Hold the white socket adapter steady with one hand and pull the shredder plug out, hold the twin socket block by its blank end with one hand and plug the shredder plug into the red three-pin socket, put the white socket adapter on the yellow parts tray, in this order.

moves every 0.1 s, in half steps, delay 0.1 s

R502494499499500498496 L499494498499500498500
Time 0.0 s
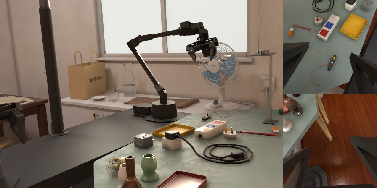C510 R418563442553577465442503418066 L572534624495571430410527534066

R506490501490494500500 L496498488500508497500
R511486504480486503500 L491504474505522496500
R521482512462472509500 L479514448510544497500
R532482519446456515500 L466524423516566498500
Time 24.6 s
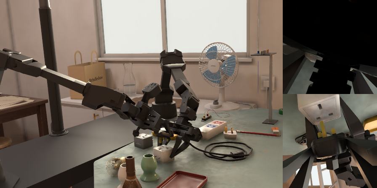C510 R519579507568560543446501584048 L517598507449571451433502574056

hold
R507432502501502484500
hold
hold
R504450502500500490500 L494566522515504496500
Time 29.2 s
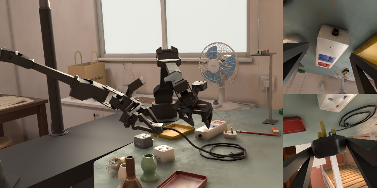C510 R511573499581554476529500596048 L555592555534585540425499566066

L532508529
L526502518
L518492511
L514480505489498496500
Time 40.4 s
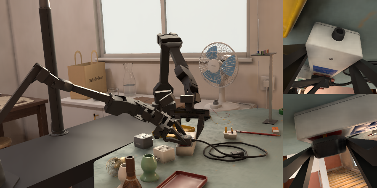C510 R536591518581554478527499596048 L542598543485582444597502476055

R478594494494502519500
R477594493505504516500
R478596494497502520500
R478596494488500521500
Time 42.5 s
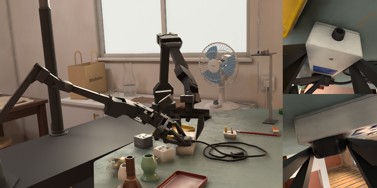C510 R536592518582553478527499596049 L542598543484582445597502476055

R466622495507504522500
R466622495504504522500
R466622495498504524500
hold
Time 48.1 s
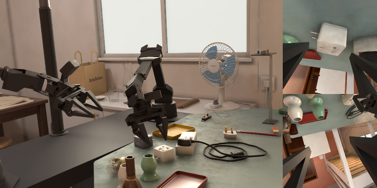C510 R466555489586545476530494595062 L513592511535577447581503558066

L517510470
L510498477
hold
hold
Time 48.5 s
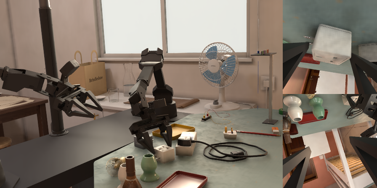C510 R466555489586545476530494595062 L515596508535578448581503558066

hold
L500480487494502499460
L502480489494502499460
L502480489494502499460
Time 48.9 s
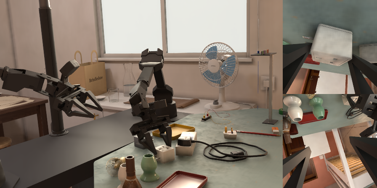C510 R466555489586545476530494595062 L515596508535577447581503558049

L500480490494502499490
L500480490494502499490
L500480490494502499490
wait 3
L501482492
hold
hold
L502460493491500502500
L502434496487500502500
L500394497477498503500
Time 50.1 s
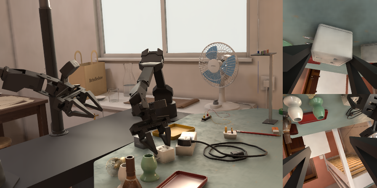C510 R466555489586545476530494595062 L515596507535577447582503558049

L500352503468498504500
L502330526465500504500
L506334558470502503500
L516370594481502502500
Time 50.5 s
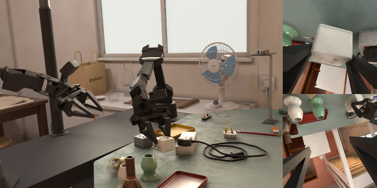C510 R466555489586545476530494595062 L516584511535572440581509558049

L524406618488500501500
L527432632493500500500
L529448638494500499500
L528454639494502499500
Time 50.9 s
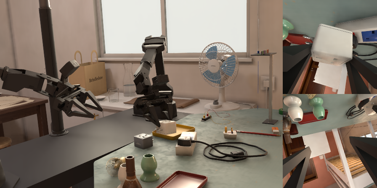C510 R466555489586545476530494595062 L520578530535572441580509559049

L528458639
L529462638
L531464637
L532470639488502501500
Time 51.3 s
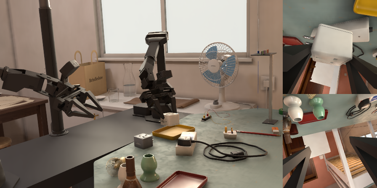C510 R466555489586545476530494595062 L526577554536573441581508559049

L533480636
L531504624494500502500
L528532607501500502500
L521552574507500500500
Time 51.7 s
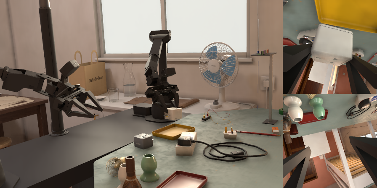C510 R466555489586545476530494595062 L530579571535573441580508559049

L513560543512500499500
L507552520510500497500
L505544506510500497500
L504532502
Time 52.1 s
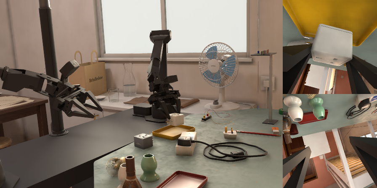C510 R466555489586545476530494595062 L532588577536576446580504560049

L503518500504502499500
hold
hold
L501506502
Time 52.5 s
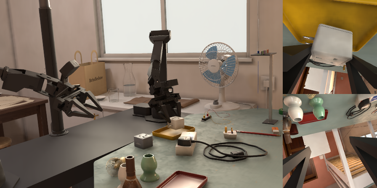C510 R466555489586545476530494595062 L532590577536577447580503559049

L501514502502500499500
L500524500
L499532498502500499500
L496534498502502499500
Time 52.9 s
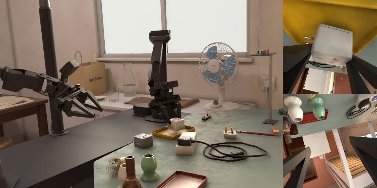C510 R466555489586545476530494595062 L533593577537577448580502560049

L496530498
L496524498
L497520500
hold
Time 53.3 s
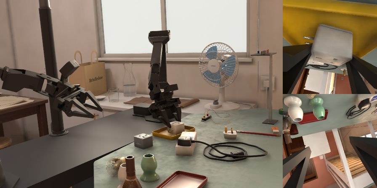C510 R466555489586545476530494595062 L532595576537576446581502559049

L496520505506500501516
L498520507
hold
hold
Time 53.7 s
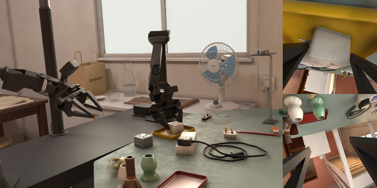C510 R466555489586545476530494595062 L532597576537577448580502560065

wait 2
L498486507497500500500
L494466512495500496500
L482434526492502493500
L468404537491504492500
L458384544489504496500
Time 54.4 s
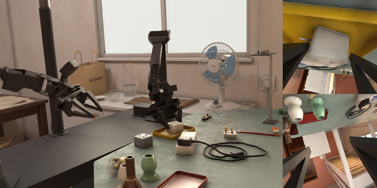C510 R466555489586545476530494595062 L531593579539576448581500559065

L453378551
L454376552491502504500
L453376551493502510500
L459388546495502514500
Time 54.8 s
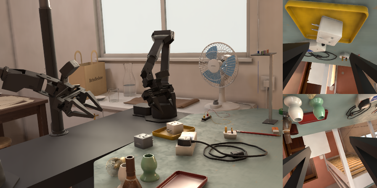C510 R466555489586545476530494595062 L524576588539574446582499558065

L467404540498502514500
L475422529
L482440519497500510500
L488456511496500508500
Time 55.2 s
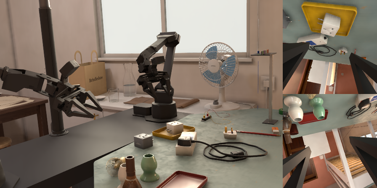C510 R466555489586545476530494595062 L520565594535577447582502557065

hold
L496474501
hold
hold
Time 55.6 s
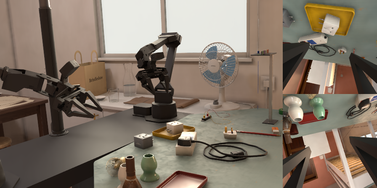C510 R466555489586545476530494595062 L519564595534578447582503557065

hold
hold
hold
hold
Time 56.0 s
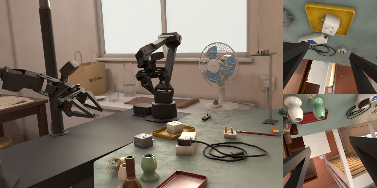C510 R466555489586545476530494595062 L519564595534578447582503557065

hold
hold
hold
hold
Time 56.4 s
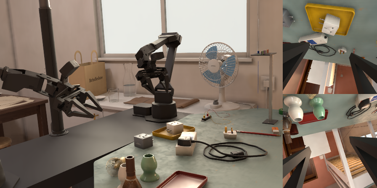C510 R466555489586545476530494595062 L519563595534578447582503557065

done
